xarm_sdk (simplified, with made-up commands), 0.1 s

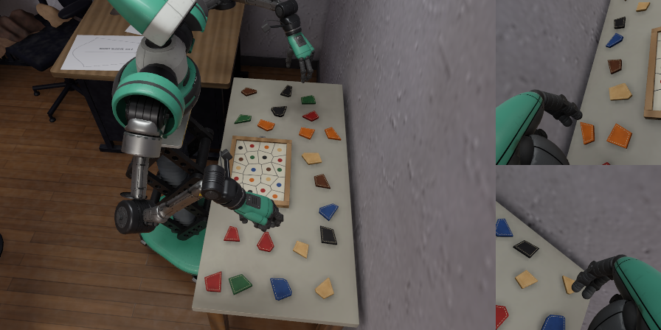R 352 -449 274, 1 0 -100, 100 4 1, 59, tips 15 11 124, 24 84 126, 6 84 125, -9 40 66, -21 39 59. L 441 199 256, 1 0 -100, -64 77 0, 84, tips 15 3 124, 24 -96 126, 6 -97 125, -10 -40 66, -21 -39 59. Base. Camera 372 -967 1196, -6 60 -79, 100 10 0
right.set_servo_cartesian([351.7, -449.0, 273.8, 179.4, -0.2, 92.5])
right.set_gripper_position(519)
right.move_thumb(15.1, 10.6, 124.3)
right.move_index(23.8, 84.1, 125.6)
right.move_middle(6.2, 84.3, 125.4)
right.move_ring(-9.4, 39.9, 66.0)
right.move_little(-21.3, 38.6, 59.1)
left.set_servo_cartesian([440.8, 199.3, 256.2, -179.7, 0.2, -140.6])
left.set_gripper_position(743)
left.move_thumb(15.2, 2.6, 124.5)
left.move_index(23.9, -96.0, 125.6)
left.move_middle(5.9, -96.6, 125.3)
left.move_ring(-9.7, -40.1, 65.8)
left.move_little(-21.1, -39.3, 59.3)
base.move(0.0, 0.0, 0.0)

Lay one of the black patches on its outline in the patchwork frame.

right.set_servo_cartesian([320.6, -471.3, 215.5, 179.9, 0.2, 93.3])
right.move_thumb(15.2, 10.1, 124.3)
right.move_index(23.8, 83.3, 125.6)
right.move_middle(5.9, 83.9, 125.4)
right.move_ring(-9.3, 40.0, 66.1)
right.move_little(-21.1, 38.5, 59.1)
left.set_servo_cartesian([436.9, 240.0, 202.9, -179.7, 0.2, -154.1])
left.set_gripper_position(737)
left.move_thumb(15.2, 2.1, 124.3)
left.move_index(23.9, -95.9, 125.7)
left.move_middle(5.9, -96.5, 125.3)
left.move_ring(-9.8, -40.2, 65.6)
left.move_little(-20.8, -39.3, 59.3)
